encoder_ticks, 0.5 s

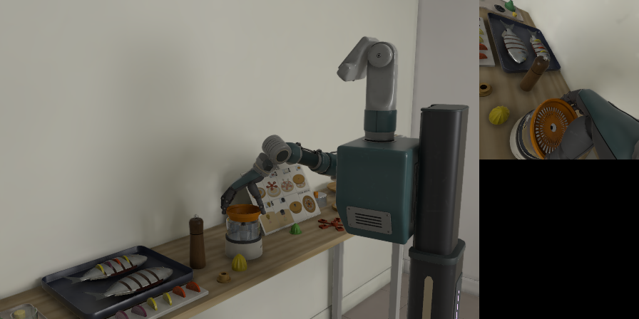R joints 63 45 -59 124 54 -83 43, 489 -53 144, 0 -1 -100, 89 45 0, 96, tips 15 -15 122, 21 108 123, 4 107 125, -12 103 122, -27 99 105. Torso joints 587. Base. Camera -310 1103 608, 56 -80 -21, -82 -57 -2
2765,2556,1375,3460,2661,1102,2535,96,15,-15,122,21,108,123,4,107,125,-12,103,122,-27,99,105,587,0,0,2048

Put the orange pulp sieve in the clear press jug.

2754,2554,1343,3454,2631,1119,2540,92,14,2,126,21,98,126,4,101,126,-12,101,123,-28,101,103,584,0,0,2048
